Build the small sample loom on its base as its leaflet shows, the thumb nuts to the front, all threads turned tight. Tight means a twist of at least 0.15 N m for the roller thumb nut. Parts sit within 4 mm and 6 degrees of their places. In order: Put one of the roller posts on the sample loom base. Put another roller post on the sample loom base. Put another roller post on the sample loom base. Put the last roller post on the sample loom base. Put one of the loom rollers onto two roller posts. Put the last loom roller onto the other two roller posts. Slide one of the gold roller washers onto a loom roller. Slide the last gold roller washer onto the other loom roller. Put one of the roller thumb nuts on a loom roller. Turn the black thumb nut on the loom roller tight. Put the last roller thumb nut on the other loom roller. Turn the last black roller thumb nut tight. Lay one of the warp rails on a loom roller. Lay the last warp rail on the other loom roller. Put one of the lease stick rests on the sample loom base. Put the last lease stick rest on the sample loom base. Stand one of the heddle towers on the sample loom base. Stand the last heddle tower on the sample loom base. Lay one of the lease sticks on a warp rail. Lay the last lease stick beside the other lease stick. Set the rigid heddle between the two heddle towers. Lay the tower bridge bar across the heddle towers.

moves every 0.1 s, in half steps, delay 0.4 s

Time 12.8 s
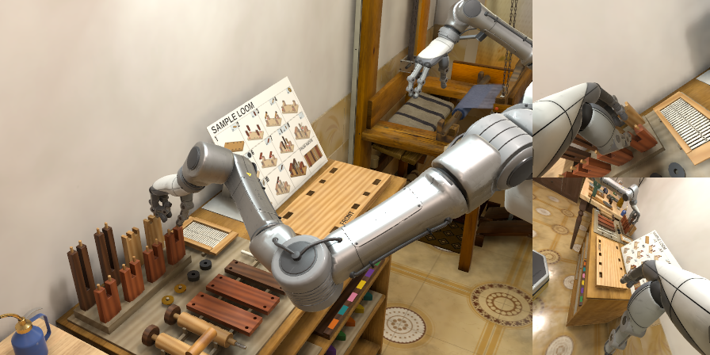C531 R617670656500600500412500453104t509490633i526612635m506613635r490543572e705651627 L441694530490599506585512448017t516464633i525431635m506432634r489457570e514663439

hold
hold
Lm500499500
hold
L500510502
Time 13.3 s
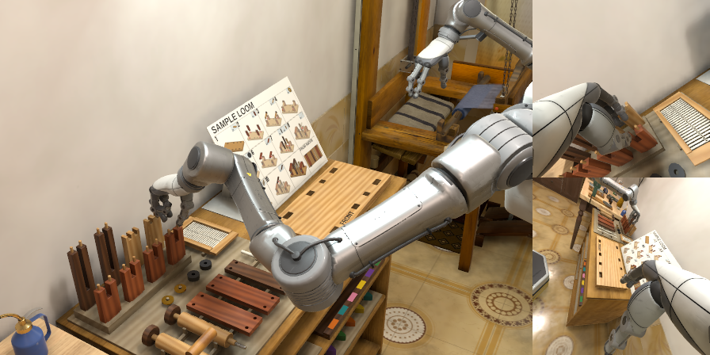C531 R617670656500600500412500453104t509490633i526612635m506613635r490543572e705651627 L441694530490599506584512448023t515469634i526430635m506430635r489457571e514663439

L498534504
L496556503502500500500
L498566500
L500560498
L504548499
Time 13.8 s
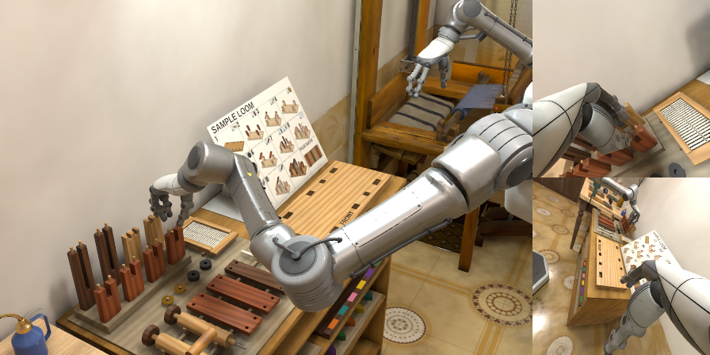C531 R617670656500600500412500453104t509490633i526612635m506613635r490543572e705651627 L440696530490599506584512448024t515469634i526430635m507429635r489457571e514664440

L504528499
L504512500
hold
hold
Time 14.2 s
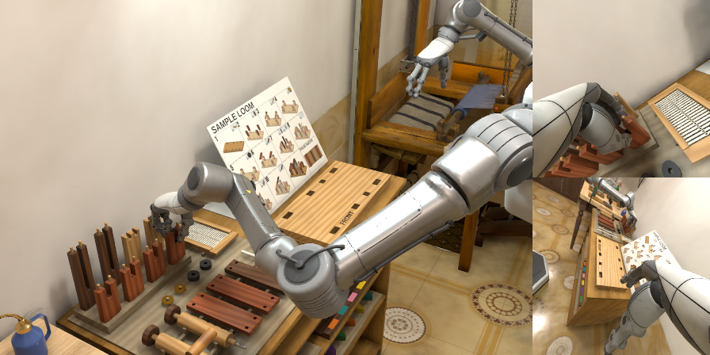C531 R617670656500600500412500453104t509490633i526612635m506613635r490543572e705651627 L440708531490599507585512448024t515469634i526430635m507429635r489457571e517669441

hold
L500496498t501497500i500502500m500503500
L500496498498500502500t501495500i500503500m500504500
Li500504500m500504500
